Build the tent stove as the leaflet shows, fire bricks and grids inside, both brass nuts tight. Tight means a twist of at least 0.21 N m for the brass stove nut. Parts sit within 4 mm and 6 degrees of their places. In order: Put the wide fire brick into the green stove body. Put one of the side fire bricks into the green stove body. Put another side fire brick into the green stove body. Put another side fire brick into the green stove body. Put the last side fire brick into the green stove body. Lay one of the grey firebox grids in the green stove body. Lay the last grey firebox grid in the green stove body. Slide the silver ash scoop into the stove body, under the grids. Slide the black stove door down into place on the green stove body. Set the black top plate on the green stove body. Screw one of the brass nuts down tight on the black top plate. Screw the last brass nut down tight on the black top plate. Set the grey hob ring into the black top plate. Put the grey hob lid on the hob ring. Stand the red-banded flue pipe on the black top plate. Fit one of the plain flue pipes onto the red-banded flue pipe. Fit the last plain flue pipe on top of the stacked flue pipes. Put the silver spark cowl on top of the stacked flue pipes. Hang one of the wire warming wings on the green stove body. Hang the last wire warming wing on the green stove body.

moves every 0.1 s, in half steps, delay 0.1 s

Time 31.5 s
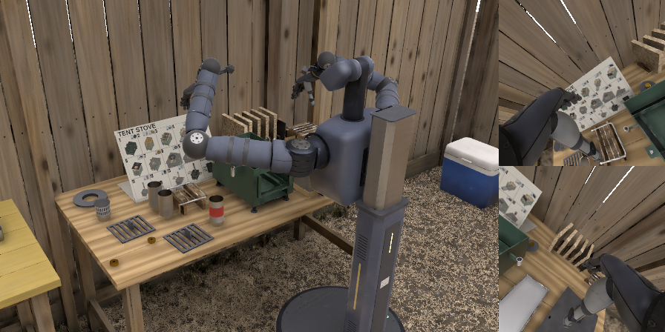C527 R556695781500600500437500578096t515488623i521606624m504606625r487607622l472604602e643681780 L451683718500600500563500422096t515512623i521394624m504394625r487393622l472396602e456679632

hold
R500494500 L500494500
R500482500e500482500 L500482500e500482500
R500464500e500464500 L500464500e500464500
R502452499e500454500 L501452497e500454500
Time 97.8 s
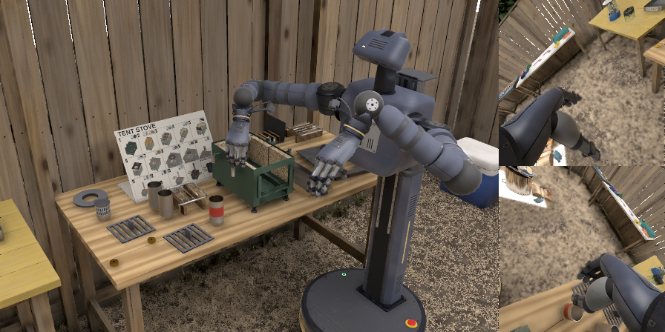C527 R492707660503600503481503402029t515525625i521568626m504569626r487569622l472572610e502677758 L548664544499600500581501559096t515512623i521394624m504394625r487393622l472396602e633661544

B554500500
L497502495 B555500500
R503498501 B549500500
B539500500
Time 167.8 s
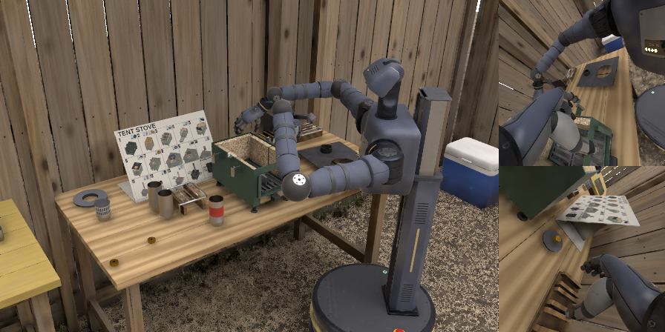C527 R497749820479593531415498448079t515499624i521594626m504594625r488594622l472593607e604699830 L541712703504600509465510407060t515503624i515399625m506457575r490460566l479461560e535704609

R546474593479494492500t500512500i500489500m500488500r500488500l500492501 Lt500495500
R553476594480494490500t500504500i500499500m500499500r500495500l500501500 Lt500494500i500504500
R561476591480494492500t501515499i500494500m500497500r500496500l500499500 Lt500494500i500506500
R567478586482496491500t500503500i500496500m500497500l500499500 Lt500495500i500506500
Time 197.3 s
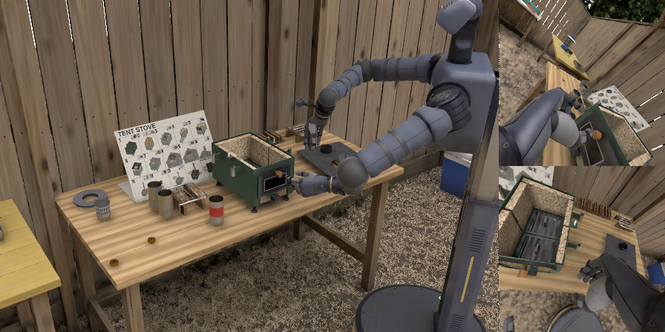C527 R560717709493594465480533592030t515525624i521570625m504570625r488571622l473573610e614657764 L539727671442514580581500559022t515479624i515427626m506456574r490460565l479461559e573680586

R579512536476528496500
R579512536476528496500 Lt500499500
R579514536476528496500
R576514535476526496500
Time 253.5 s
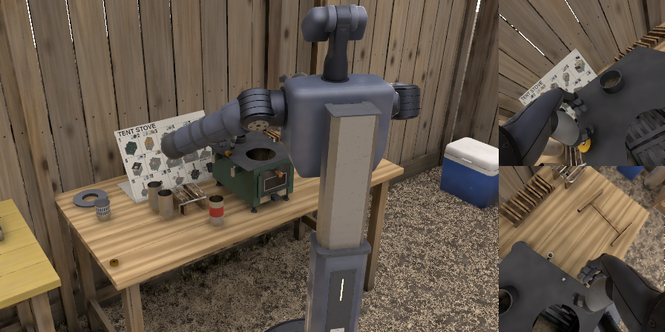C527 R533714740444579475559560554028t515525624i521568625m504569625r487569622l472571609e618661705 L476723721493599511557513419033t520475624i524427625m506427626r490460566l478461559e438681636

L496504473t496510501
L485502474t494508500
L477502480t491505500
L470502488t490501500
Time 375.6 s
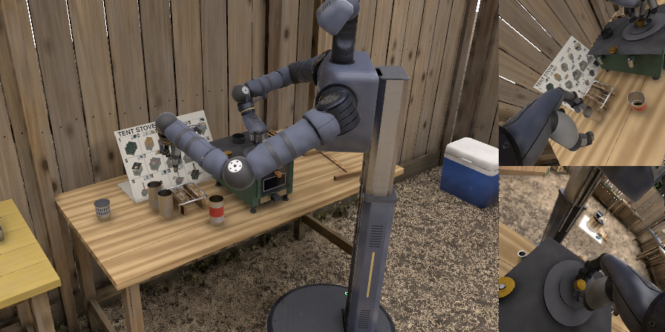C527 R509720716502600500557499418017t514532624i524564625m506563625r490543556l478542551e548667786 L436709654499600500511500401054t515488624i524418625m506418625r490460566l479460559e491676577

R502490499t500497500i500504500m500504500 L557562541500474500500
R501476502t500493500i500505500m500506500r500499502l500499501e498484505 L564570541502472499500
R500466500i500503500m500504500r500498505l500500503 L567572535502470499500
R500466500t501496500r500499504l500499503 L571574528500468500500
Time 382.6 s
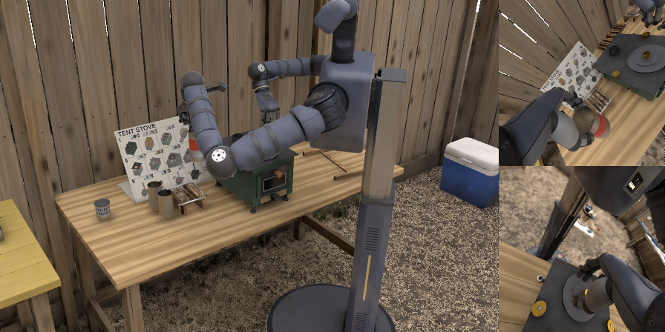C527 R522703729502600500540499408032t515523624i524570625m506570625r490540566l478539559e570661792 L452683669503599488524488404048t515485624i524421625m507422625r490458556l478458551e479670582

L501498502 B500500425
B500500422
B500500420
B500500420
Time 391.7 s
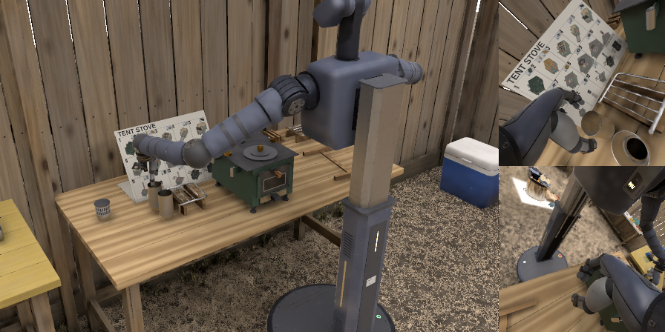C527 R584703751501600499473499404032t515523624i524570625m506570625r490540566l478539559e663661768 L406745694500600500509500400072t515497624i523409625m507410625r490460566l478461560e458679615

L501532497
L502530499
L500524500
L502514499
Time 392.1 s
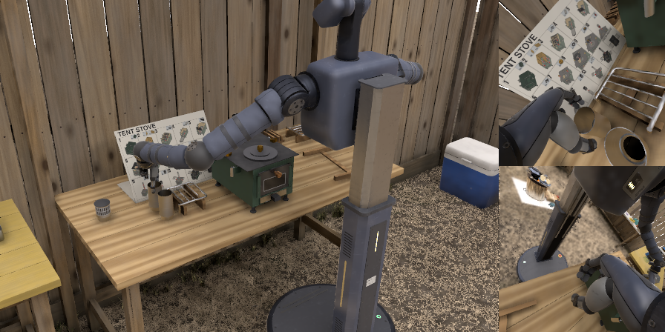C527 R584703751501600499473499404032t515523624i524570625m506570625r490540566l478539559e663661768 L406752694500600500509500400072t515497624i523409625m507410625r490460566l478461560e459682617

L500504500
L500500500
hold
Lt500495500i500504500m500504500
Lt500487500i500512500m500512500
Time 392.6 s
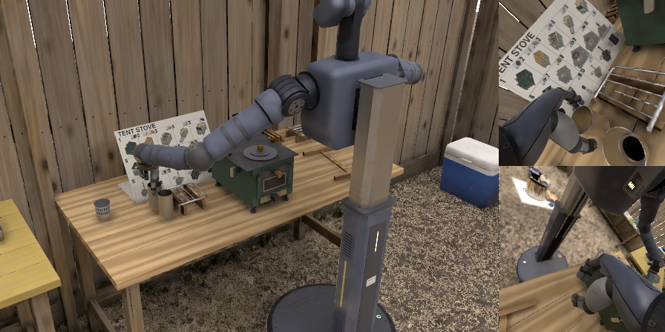C527 R584703751501600499473499404032t515523624i524570625m506570625r490540566l478539559e663661768 L406753694500600500509500400072t515497624i523409625m507410625r490460566l478461560e460683618

Lt500487500m500512500
Lt500488500i500512500m500512500
Lt500496500i500502500m500503499
Lt501481497i499507499m499509497r500500498l501499498
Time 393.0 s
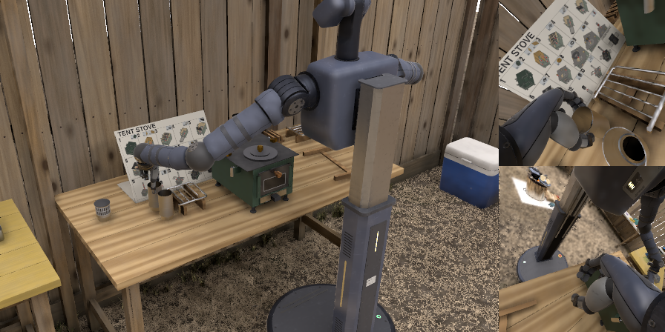C527 R584703751501600499473499404032t515523624i524570625m506570625r490540566l478539559e663661768 L406753694500600500509500400051t515487625i524421626m507421626r490460566l478461560e460683618

Lt502466492i499514498m499515496r500500497
Lt503463490i499517497m499518495r500500497l501500497
L500496500t503461488i499521496m500521494r500500497l501500497
L500480500i498521496m500522494r500500497
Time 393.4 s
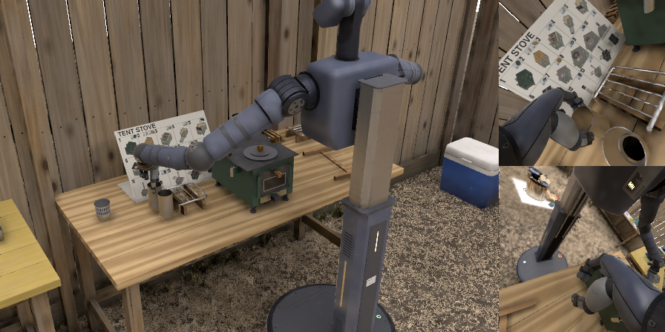C527 R584703751501600499473499404032t515523624i524570625m506570625r490540566l478539559e663661768 L406753694500600500509500400048t515484624i524421625m506420625r490460563l479461557e460683618

L501456502r500500497l500500498
L507430506500502500500r500500497l500500498
L519412511500504500500
L541410525500506500500t503463489i498519496m499520494r500499497l500499498
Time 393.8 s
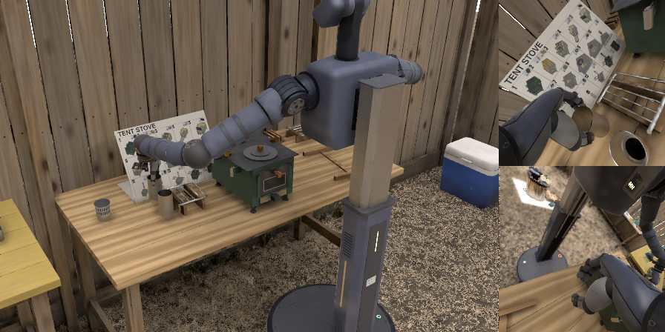C527 R584703751501600499473499404032t515523624i524570625m506570625r490540566l478539559e663661768 L407742695500600500508500400048t515484625i524422626m506421625r490460559l479460554e458679615

L562418537498510501500
L572422544497512499500t503465490l500499498
L570422544497514499500i498518496m500519494r500499499
L570422544497514499500m500519495l500499499
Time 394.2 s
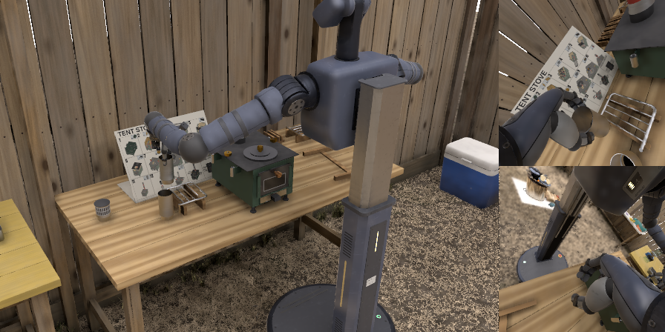C527 R584703751501600499473499404032t515523624i524570625m506570625r490540566l478539559e663661768 L420724703499600498501498400048t515484625i524422625m506421625r490459557l478459552e456672611

L570424544497512499500t502466491r500498499l500499499
L570422544497512499500t502466490
L570422544497512499500
L570422544497514499500
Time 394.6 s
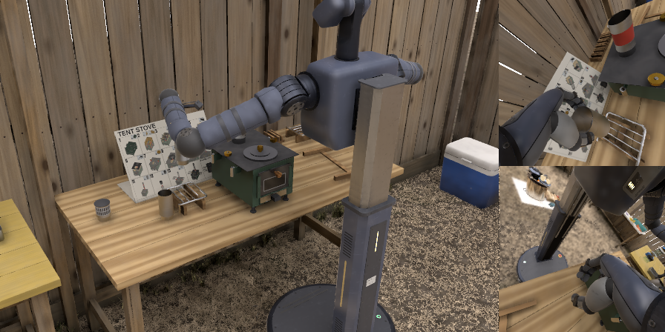C527 R584703751501600499473499404032t515523624i524570625m506570625r490540566l478539559e663661768 L434708713499600496491496400048t515485625i524422625m506421625r490457556l478458551e454669615

L570424544497514499500
L570422544498512501500
L572422544496512502500
L572422544496512500500e489486576
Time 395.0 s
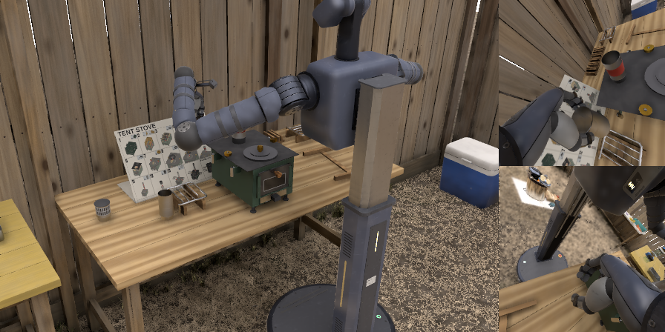C527 R584703751501600499473499404032t515523624i524570625m506570625r490540566l478539559e663661768 L449691722498600494482494402048t515485624i523422625m506421625r490457556l478458551e451669626

L571422546497512499500e492480581
L570422544497514499500
L570426544497514499500
L576438548498514501500
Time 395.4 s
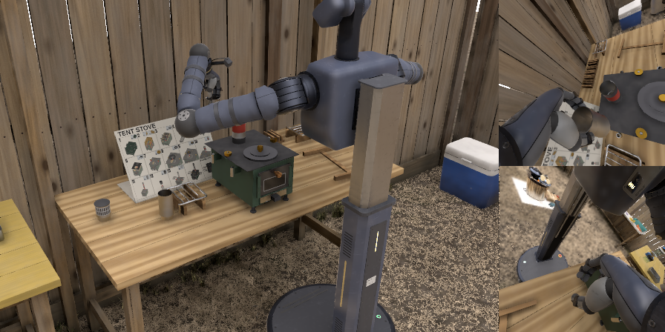C527 R584703751501600499473499404032t515523624i524570625m506570625r490540566l478539559e663661768 L465675732497600492472491404048t515485624i523422625m506422625r490457556l478458551e449665644

L585454553498514501500
L585478553496514500500
L579498549496514500500
L557514537498510501500
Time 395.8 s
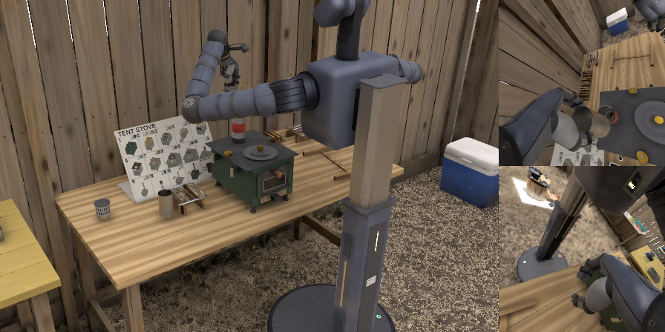C527 R584703751501600499473499404032t515523624i524570625m506570625r490540566l478539559e663661768 L482667743496599489463488408048t515485624i523422625m506421625r490457556l478458551e452661663

L534518521500506500500
L515512508
hold
hold
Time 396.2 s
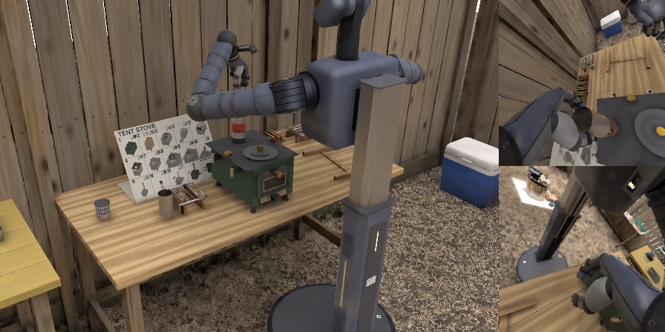C527 R584703751501600499473499404032t515523624i524570625m506570625r490540566l478539559e663661768 L489670748495599489459488410048t515485624i523422625m506421625r490457556l478458551e456662671

hold
L500504500503502501500
L499510498504502503500
L499512498
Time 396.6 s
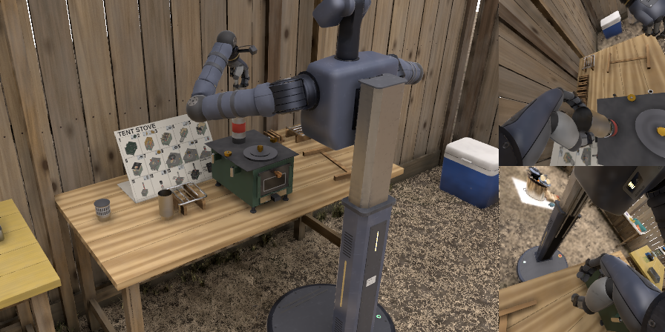C527 R584703751501600499473499404032t515523624i524570625m506570625r490540566l478539559e663661768 L489671748495599490458489410048t515485624i523422625m506421625r490457556l478458551e456663670

L499512498501500502500
L502510504
L503506505502500499500
L501510497507500497500
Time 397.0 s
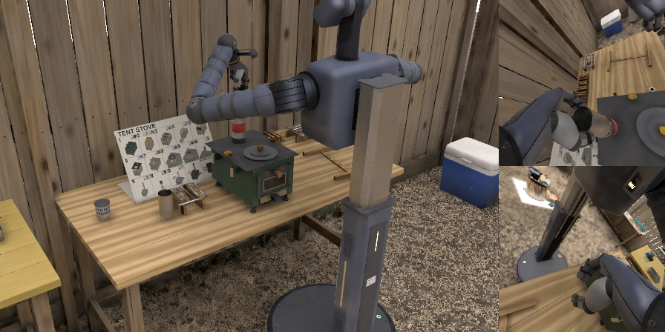C527 R584703751501600499473499404032t515523624i524570625m506570625r490540566l478539559e663661768 L489673748494599491458489410048t515485624i523422625m506421625r490457556l478458551e456664669

L494516487513500494500
L491520482514500493500
L491520482513500494500
L497514488507500497500t502464490i498517497
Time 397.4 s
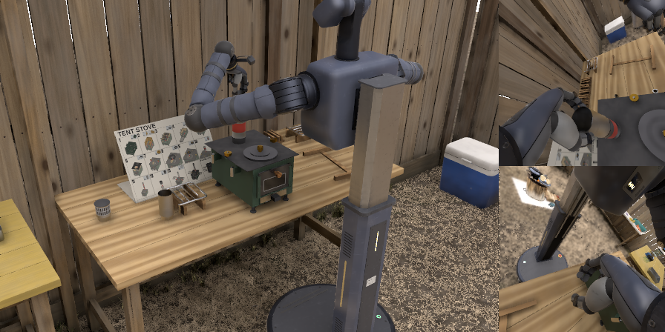C527 R584703751501600499473499404032t515523624i524570625m506570625r490540566l478539559e663661768 L488677746497600499458498409048t515485624i523422625m506422625r490457556l478458551e455669663

L501504497504500498500
hold
hold
hold
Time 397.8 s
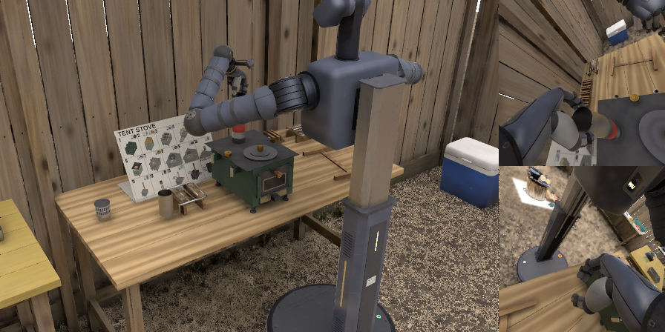C527 R584703751501600499473499404032t515523624i524570625m506570625r490540566l478539559e663661768 L488678745499600502458501409048t515485624i523422625m506421626r490457556l478458551e454671659

L499500498t501473494i499513498m500514496
Lt500491499i500504500m500505499
Lt500501500i500499500m500499500
Lt500502500i500498500m500498500
Lt500503500i500497500m500497500
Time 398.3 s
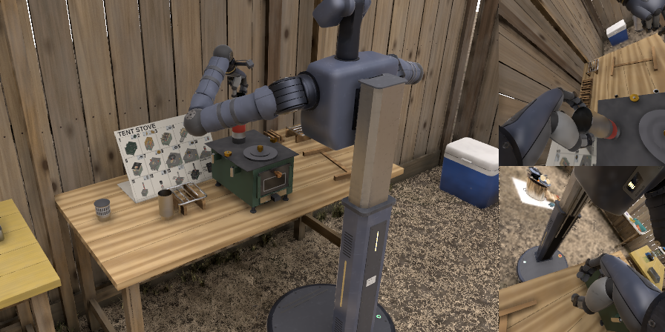C527 R584703751501600499473499404032t515523624i524570625m506570625r490540566l478539559e663661768 L487678745499600502458501409052t515487624i523420625m506420626r490457556l478458551e454671659

Lt500503500i500496500m500496500
Lt500511500i500489500m500489500r500500503l500502504
Lt500509500i500491500m500491500r500501504l500501503
Li500495500m500495500r500502507l501502506
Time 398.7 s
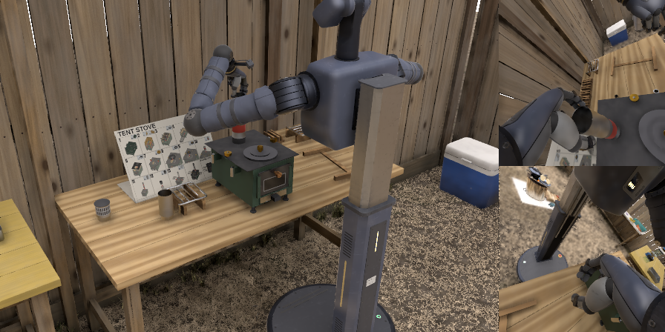C527 R584703751501600499473499404032t515523624i524570625m506570625r490540566l478539559e663661768 L487678745499600502458501409067t515494625i524412626m506412626r490457558l478460553e454671659

Lt500501500r500501504l501500503
Lr499499503l500500503
L500498500r500500502l500500502
L500494500r500500502
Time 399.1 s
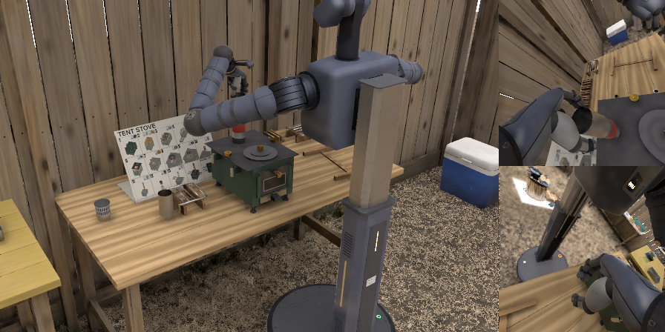C527 R584703751501600499473499404032t515523624i524570625m506570625r490540566l478539559e663661768 L487678745499600502458501409073t515497625i524410626m506409626r490458563l478460557e454671659

L500476500
L497456495r500501501l501500501
L492452469500504500500r500501501
L483460437500510500500
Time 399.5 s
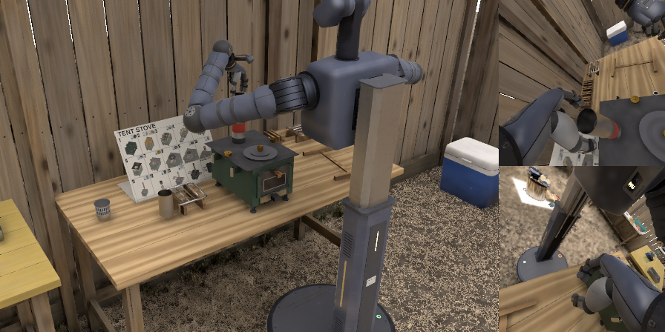C527 R584703751501600499473499404032t515523624i524570625m506570625r490540566l478539559e663661768 L487672744499600502458501409073t515497625i524410626m506409626r490459565l479461559e454669660

L473478411500512500500
L466496396497514499500r500500501
L463516398497516499500
L461534408499516498500
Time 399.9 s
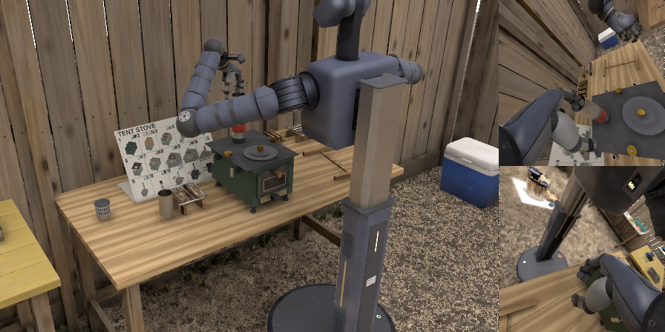C527 R584703751501600499473499404032t515523624i524570625m506570625r490540566l478539559e663661768 L481669725499600502449501414073t515497625i524410626m506409626r490460566l479460559e450666646

L459558422497514499500
L458578434497514499500
L455586442500514500500
L453586447500514500500
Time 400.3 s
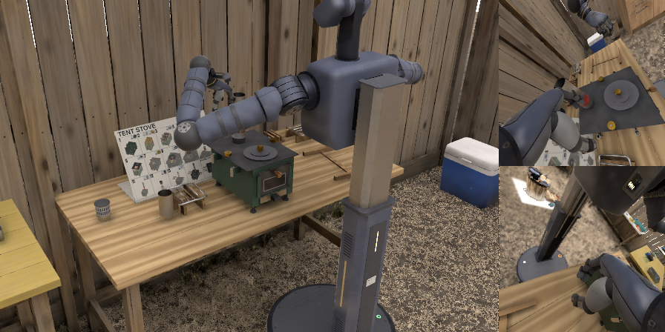C527 R584703751501600499473499404032t515523624i524570625m506570625r490540566l478539559e663661768 L473682708500600501440501420073t515497625i524410626m506409626r490460566l479460559e451667622

L448586451498512501500
L443586454498512501500
L440584458498512501500
L436582459500512500500
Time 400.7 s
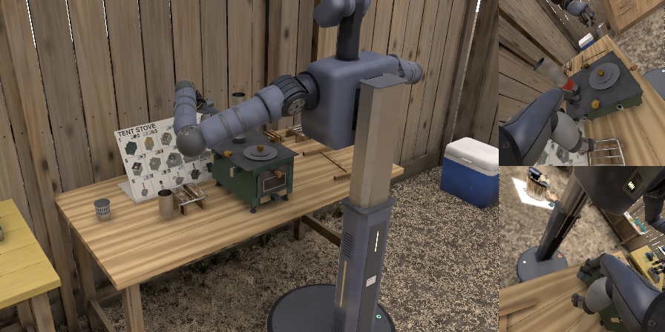C527 R584703751501600499473499404032t515523624i524570625m506570625r490540566l478539559e663661768 L461701698500600501433500426073t515497625i524410626m506409626r490460566l479460559e455665606

L433580461500514500500
L428580465498512501500
L427578468498512501500
L425574467498512501500
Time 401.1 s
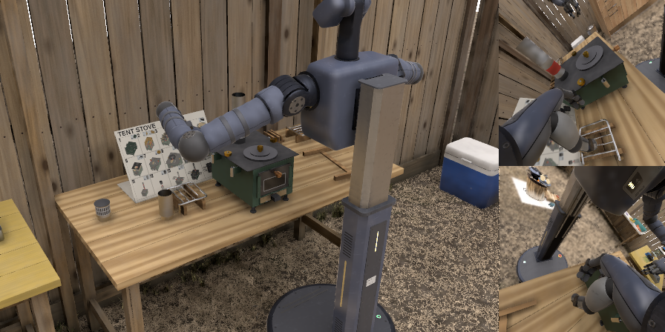C527 R584703751501600499473499404032t515523624i524570625m506570625r490540566l478539559e663661768 L446718690500600500427501432073t515497625i524410626m506409626r490460566l479460559e457667604

L421570469499512503500
L419570470499510503500
L422564471498510501500
L430558473498510501500
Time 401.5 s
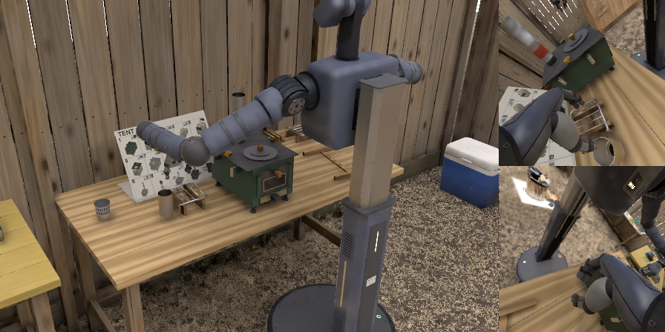C527 R584703751501600499473499404032t515523624i524570625m506570625r490540566l478539559e663661768 L429734682500600500421500438073t515497625i524410626m506409626r490460566l479460559e458674610

L445544482501508502500
L461530488
L479514492499502503500
L494504496
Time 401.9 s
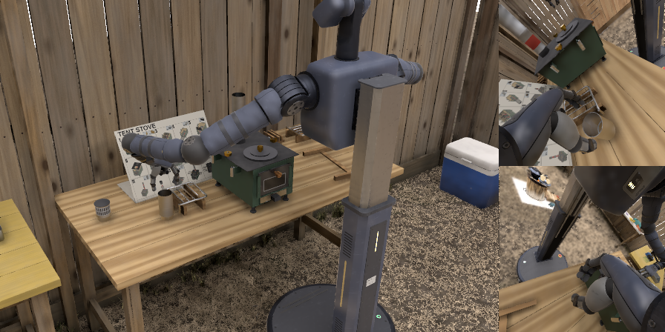C527 R584703751501600499473499404032t515523624i524570625m506570625r490540566l478539559e663661768 L418743678500600500419501442073t515497625i524410626m506409626r490460566l479460559e456678621

hold
hold
L501516502
L503530501
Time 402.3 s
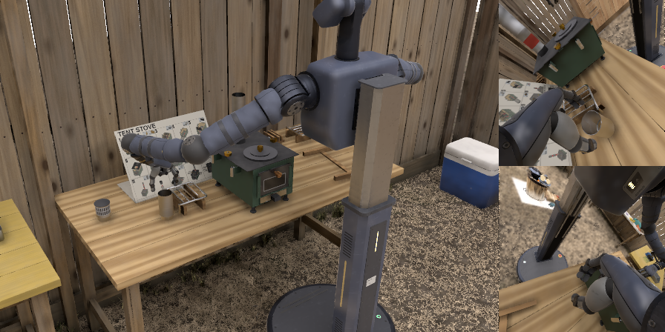C527 R584703751501600499473499404032t515523624i524570625m506570625r490540566l478539559e663661768 L418743678500600500418500442073t515497625i524410626m506409626r490460566l479460559e456678621

L503534501
L502530499
L503528501
L500524500
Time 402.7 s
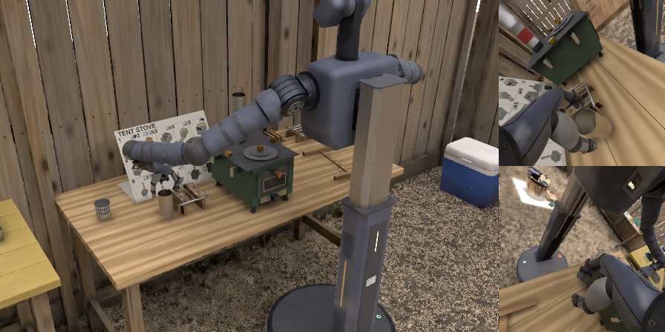C527 R584703751501600499473499404032t515523624i524570625m506570625r490540566l478539559e663661768 L419750678500600500418500442073t515497625i524410626m506409626r490460566l479460559e457681624

L500514500
hold
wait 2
Lt500493500i500508500m500508500
Lt500489500i500511500m500512500
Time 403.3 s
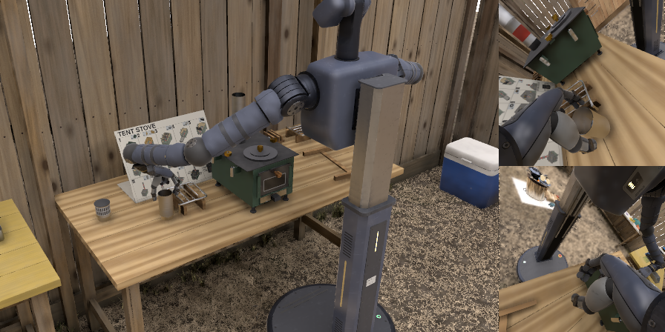C527 R584703751501600499473499404032t515523624i524570625m506570625r490540566l478539559e663661768 L419753678500600500418500442073t515497625i524410626m506409626r490460566l479460559e458682626

Lt500489500i500511500m500512500
L500500500t500490500i500512500m500512500
Lt500503500i500505500m500502500
Lt501494499i500502499m500503498r500500499
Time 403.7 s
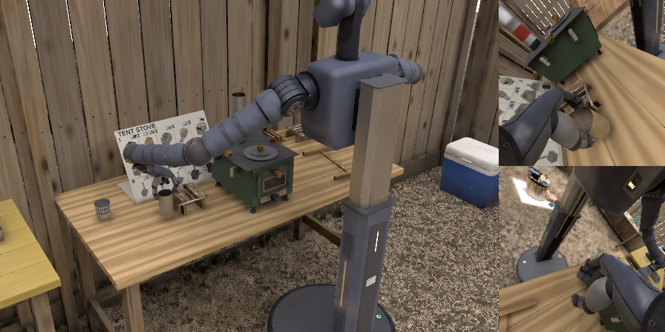C527 R584703751501600499473499404032t515523624i524570625m506570625r490540566l478539559e663661768 L419753678500600500418500442051t515488625i524422626m506421626r490460566l479460559e458682626

Lt502477496i499508498m500509496r500500497l500500498
Lt503462491i498514497m500515495
L500488500t503462490i498518497m500518495r500500497l500500497
L500470500t503461489i498521496m500521494r500500497
